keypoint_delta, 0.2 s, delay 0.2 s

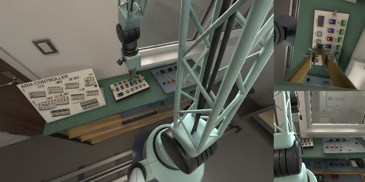R -29 525 474, 3 100 2, -42 -1 91, 17. Base. Camera 1495, 0 82 58, 100 0 0

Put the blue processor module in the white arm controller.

R413525451491501504496501488 B500500500
